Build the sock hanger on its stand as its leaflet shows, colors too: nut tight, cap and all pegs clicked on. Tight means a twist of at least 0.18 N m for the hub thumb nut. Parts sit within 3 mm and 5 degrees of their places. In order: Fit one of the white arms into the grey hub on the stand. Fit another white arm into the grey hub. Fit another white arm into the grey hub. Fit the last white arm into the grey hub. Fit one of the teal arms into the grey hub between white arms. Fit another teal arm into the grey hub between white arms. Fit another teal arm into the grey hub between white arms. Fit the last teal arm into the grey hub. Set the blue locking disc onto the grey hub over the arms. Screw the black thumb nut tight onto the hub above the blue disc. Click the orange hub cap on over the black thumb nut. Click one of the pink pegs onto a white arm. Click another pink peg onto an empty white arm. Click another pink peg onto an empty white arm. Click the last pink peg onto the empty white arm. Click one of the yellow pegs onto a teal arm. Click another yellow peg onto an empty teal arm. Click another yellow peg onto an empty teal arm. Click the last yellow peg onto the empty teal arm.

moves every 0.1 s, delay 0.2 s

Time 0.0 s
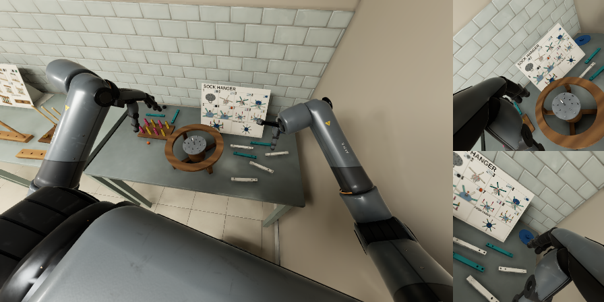C555 R546625359500600500535500594096t517487622i529606624m506607625r482607621e583600261 L421596357500600499466499406096t517513622i529394624m506393625r482393621e388597265

hold
L500501500
R500499500 L500503500
Re501504502 L500505500e500506500
Re501507503 L500508500e500510501
Re501509504 L500510500e500512501
Re501509504 L500512500e500513500
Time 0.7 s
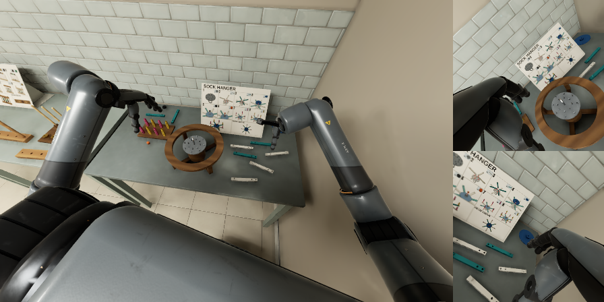C555 R546624359500600500535500594096t517487622i529606624m506607625r482607621e583600262 L421597358500600499466499406096t517513622i529394624m506393625r482393621e388597265

Re501511505 L500515500e500515500
Re501512506 L500517500e500518500
R500499499e501513507 L500519500e500519500
Re502513507 L500520500e500520500
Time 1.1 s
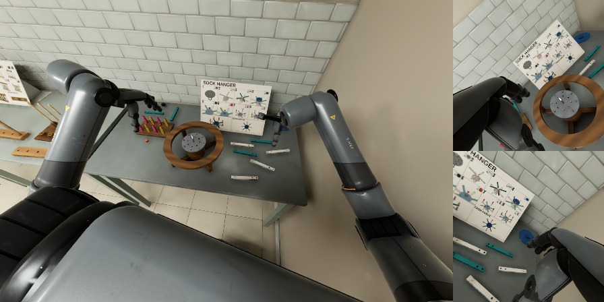C555 R546618359500600500535500594096t517487622i529606623m506607625r482607621e584598263 L421596358500600499466499406096t517513622i529394624m506393625r482393621e388597265

Re501512508 L500521500e500520500
Re501512508 L500521499e500520499
Re501512508 L500521499e500520499
Re500512508 L500520500e500521500
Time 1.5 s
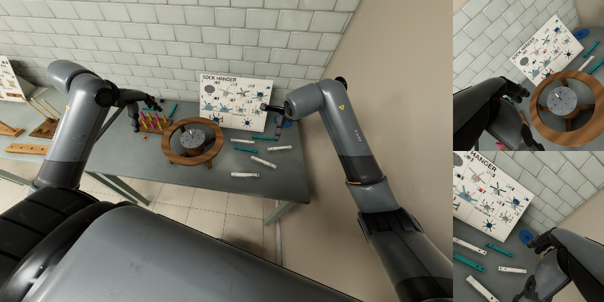C555 R547609359500600500535500594096t517487622i529606623m506607625r482607621e584595266 L421597358500600499466499406096t517513622i529394624m506393625r482393621e388597265

Re500512508 L500520500e500521501
R500500500e500512508 L500519500e500521501
Re500512508 L500518500e500520501
Re499510507 L500516500e500517501
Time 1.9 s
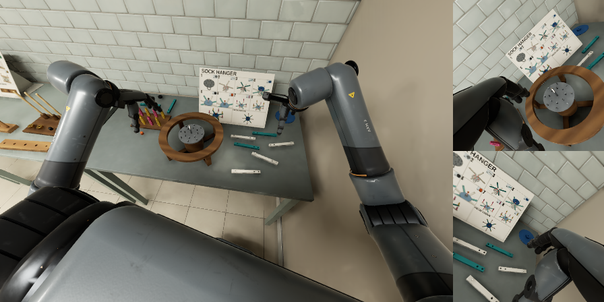C555 R546600359500600500535500594096t517487622i529606623m506607625r482607621e584591269 L421597357500600499466499406096t517513622i529394624m506393625r482393621e388597265

R500500500e500508506 L500514500e500514500
Re500506504 L500512500e500512500
Re500505503 L500510499e500510500
R500501500 L500507499e500507500
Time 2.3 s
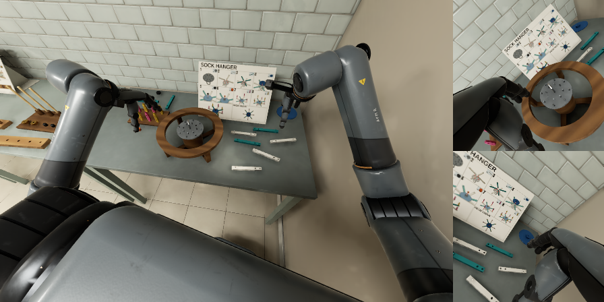C555 R546592359500600500535500594096t517487622i529606623m506607625r482607621e584588272 L421596357500600499466499406096t517513622i529394624m506393625r482393621e388597265

L500504500
hold
R500500499
hold
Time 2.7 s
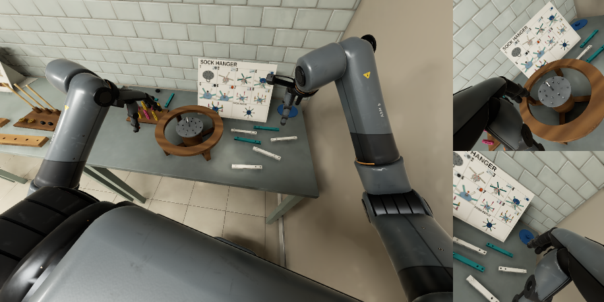C555 R546589359500600500535500594096t517487622i529606623m506607625r482607621e584586274 L421596357500600499466499406096t517513622i529394624m506393625r482393621e388597265

hold
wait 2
Lr500504501
Lr502523500
Lr505557482
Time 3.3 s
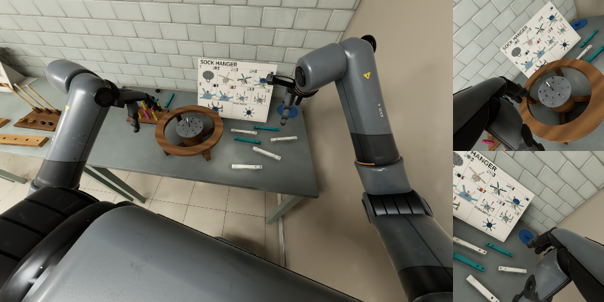C555 R546590359500600500535500594096t517487622i529606623m506607625r482607621e584586273 L421596358500600499466499406096t517513622i529394624m506393625r482393621e388597265

Lr504558456
Lr502536452
hold
hold
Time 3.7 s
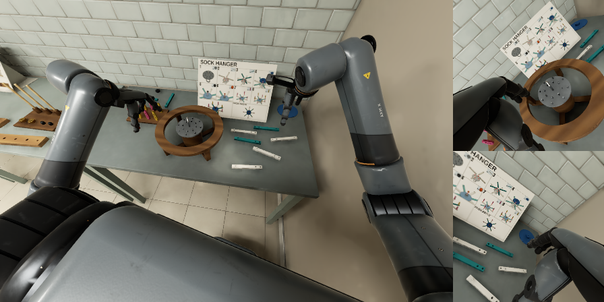C555 R546590359500600500535500594096t517487622i529606623m506607625r482607621e584586273 L421596358500600499466499406096t517513622i529394624m506393625r487457590e388597265

Lr500500494
R500497500 Lr500500495
R500490500e505489505
R500482500e510481507 Lr500500499
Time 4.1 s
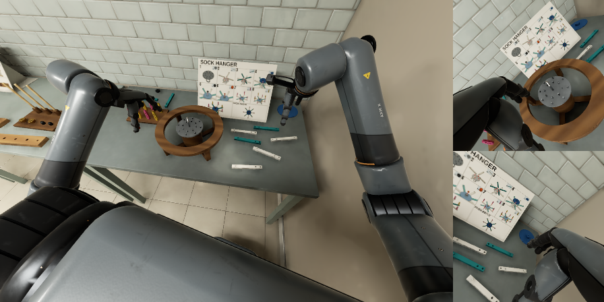C555 R546589359500600500535500594096t517487622i529606623m506607625r482607621e584586273 L421596358500600499466499406096t517513622i529394624m506393625r487460569e388597265

R500479500e510477507
R500481500e508479506
R500489499
R501500500
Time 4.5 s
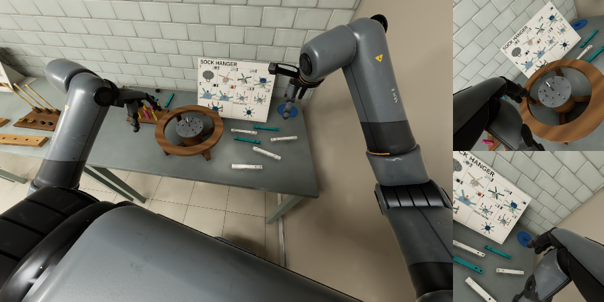C555 R546582359500600500535500594096t517487622i529606623m506607625r482607621e588579276 L421596358500600499466499406096t517513622i529394624m506393625r487460567e388597265

hold
L500500500
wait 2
L501500500
L505501502500500499500
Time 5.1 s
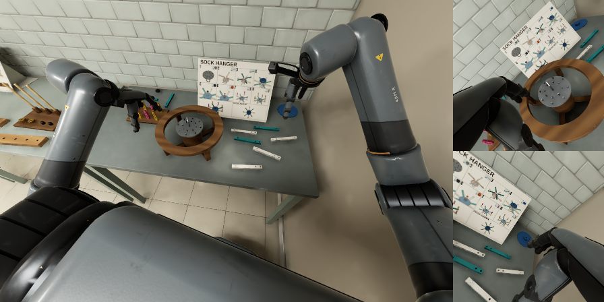C555 R546583359500600500535500594096t517487622i529606623m506607625r482607621e587579276 L421596358500600499466499406096t517513622i529394624m506393625r487460567e388597265

L513504507499500497500e505505509
L523508512498500494500e511508517
L534510516497500492500e515510522
R500500500 L545511519496500492500e519510529
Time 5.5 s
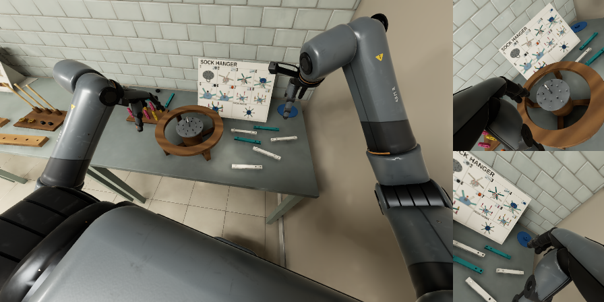C555 R546582359500600500535500594096t517487622i529606623m506607625r482607621e588579276 L425597360503600498466499406096t517513622i529394624m506393625r487460567e389598267

L556510521495500492500e523510534
L567509521495501492500e528508538
L576506518495502493500e532506541
L582503514496503494500
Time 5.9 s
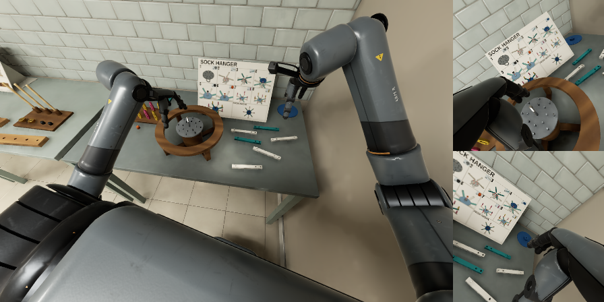C555 R546582359500600500535500594096t517487622i529606623m506607625r482607621e588579276 L447602368515598491465497406096t517513622i529394623m506393625r487460567e397602279

L586499510497504496500
L586496505498504499500
L581494499499504501500e537488537
L575493495501504502500e533485533
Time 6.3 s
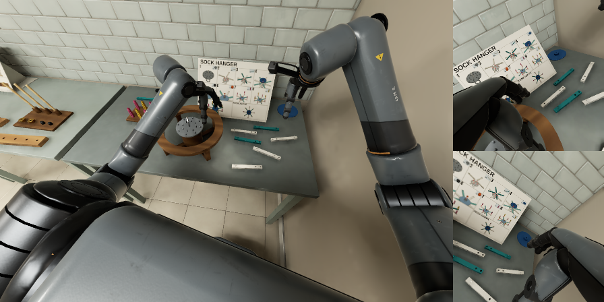C555 R546582359500600500535500594096t517487622i529606623m506607625r482607621e587579276 L483603373521596483460493409096t517513622i529394623m506393625r487460567e412603298

L566493493503503503500e531485528
L555494491504502503500e528486522
L544494491504501503500e523486517
L533496493503501502500e518488513
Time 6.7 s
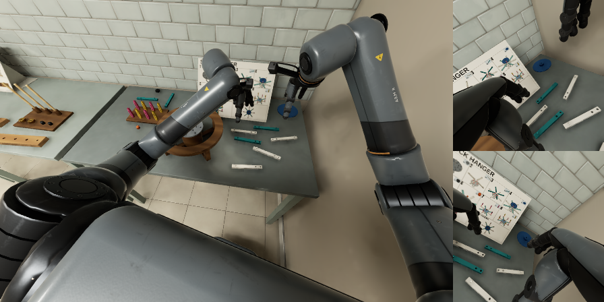C555 R546583359500600500535500594096t517487622i529606623m506607625r482607621e587579276 L514600371515598484456492411096t517513622i529394623m506393625r487460567e427597313

L521497495503501501500e511492508
L511499497
hold
L500500500500500500500
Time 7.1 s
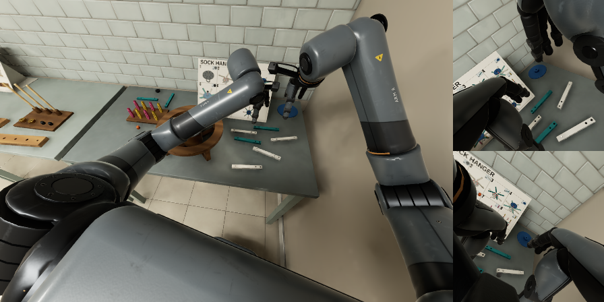C555 R546583359500600500535500594096t517487622i529606623m506607625r482607621e587579276 L526599369511599488455495411096t517513622i529394623m506393625r487460567e435592319

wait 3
R500498500501499501500
R500494501503496502500e509495496
R501489500506493503500e517489493
R501500499500500501500
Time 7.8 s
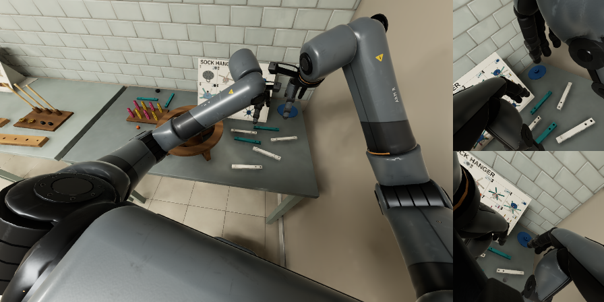C555 R546582359499600500535500594096t517487622i529606623m506607625r482607621e588579276 L527599369511599488455495411096t517513622i529394623m506393625r487460567e436592319

hold
hold
hold
hold
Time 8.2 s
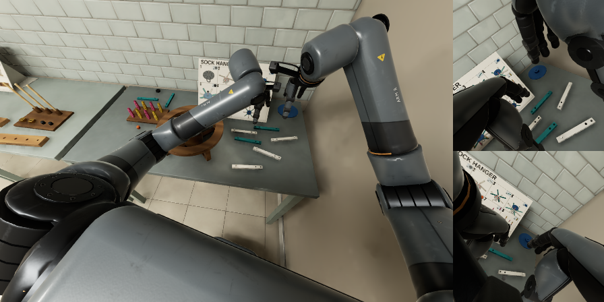C555 R546582359498600501534500594096t517487622i529606623m506607625r482607621e588579276 L527599369512599488455495411096t517513622i529394623m506393625r487460567e436592319

B500500501
B500500504
B500500511
B500500519
B500500528
R497500500 B500500535
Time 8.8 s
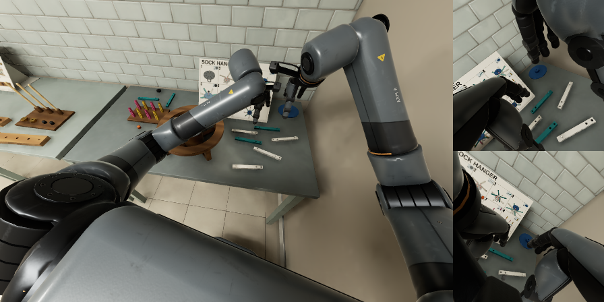C555 R546582359498600501534500594096t517487622i529606623m506607625r482607621e588579276 L527599369511599488455495411096t517513622i529394623m506393625r487460567e436592320

L497500500 B500500542
B500500547
R499499500 B500500553
B500500558
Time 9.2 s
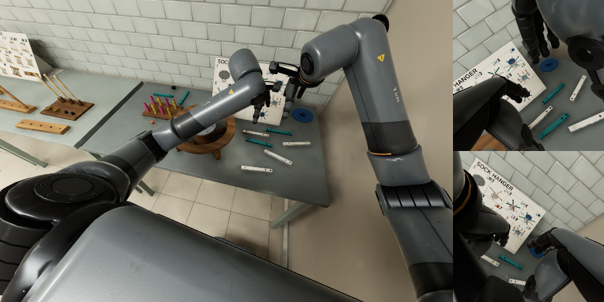C555 R545582359498600501534500594096t517487622i529606623m506607625r482607621e588579276 L526599369511599488455495411096t517513622i529394623m506393625r487460567e436592319

B500500564
R499500500 B500500568
R499500500500499500500 L499499500 B500500573
L499499500 B500500576
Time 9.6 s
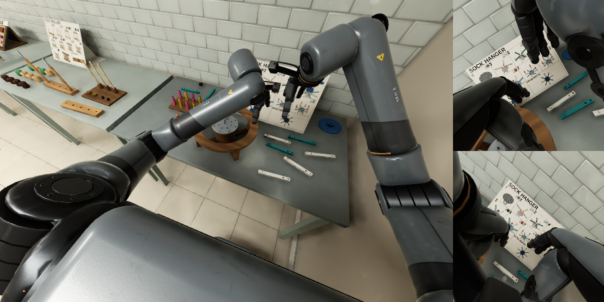C555 R545582359498600501534500594096t517487622i529606623m506607625r482607621e587579276 L526599369511599488455495411096t517513622i529394623m506393625r487460567e435592319

B500500580
B500500581
B500500583
B500500584
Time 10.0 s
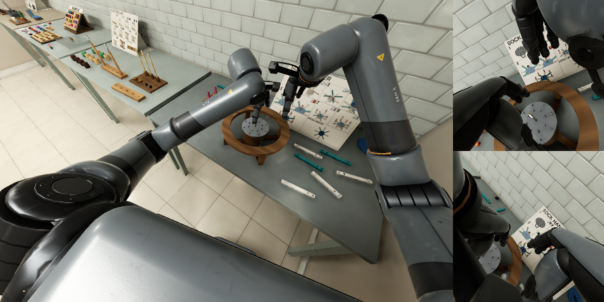C555 R545582359498600501533500594096t517487622i529606623m506607625r482607621e587579276 L526599369511599488455495411096t517513622i529394623m506393625r487460567e435592319

B500500585
B500500584
B500500582
B500500580
